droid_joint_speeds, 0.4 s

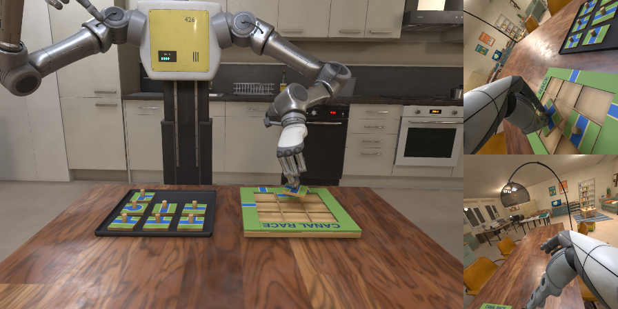R joints 40 44 3 119 -119 80 -112, 594 -149 493, 22 75 -62, 98 -18 13, 104, tips 9 -10 133, 25 112 135, 7 113 135, -11 113 131. L joints 22 61 -51 113 18 -53 35, 591 341 84, 13 27 -95, -89 45 0, 1, tips 16 -38 134, 18 -61 135, 7 -49 68, -11 -46 60. Torso joints 794. Camera 1333 140 351, -97 5 -25, 5 100 1

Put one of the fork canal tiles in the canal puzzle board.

[0.00, 0.00, 0.00, 0.00, 0.00, 0.00, 0.00, 0.00, 0.000, 0.000, 0.000, 0.000, 0.000, 0.000, 0.000, 0.000, 0.000, 0.000, 0.000, 0.000, -0.05, -0.11, 0.09, -0.29, -0.12, -0.19, 0.39, 1.00, 0.000, 0.000, 0.000, 0.000, 0.000, 0.000, 0.000, 0.000, 0.000, 0.000, 0.000, 0.000, 0.001]
